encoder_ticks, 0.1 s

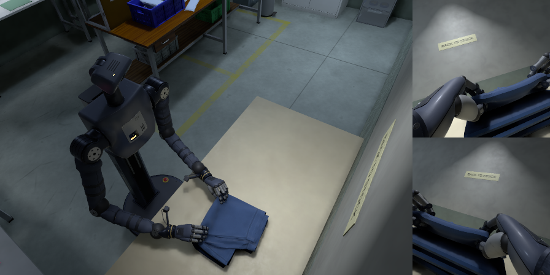R joints 4 21 -19 86 -34 17 74, 587 -130 880, 63 57 -53, 61 7 79, 3, tips 17 42 123, 22 60 126, 4 60 125, -13 55 122, -28 56 109. L joints -3 -1 -17 91 -6 4 22, 569 36 880, 73 -42 -53, -61 -7 -79, 4, tips 17 -41 123, 23 -60 126, 4 -59 125, -13 -54 122, -28 -54 110. Torso joints 755. Base. Camera 937 -470 2147, -41 49 -77, 82 57 -7
2099,2291,1832,3027,1655,2237,2888,3,17,42,123,22,60,126,4,60,125,-13,55,122,-28,56,109,2011,2039,1856,3089,1982,2096,2302,4,17,-41,123,23,-60,126,4,-59,125,-13,-54,122,-28,-54,110,755,0,0,2048

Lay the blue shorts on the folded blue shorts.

2098,2292,1832,3028,1655,2236,2888,0,19,69,109,20,41,119,5,51,121,-13,55,121,-28,56,109,2011,2044,1855,3090,1984,2097,2303,0,19,-68,109,20,-41,118,5,-50,121,-12,-53,122,-28,-54,110,755,0,0,2048
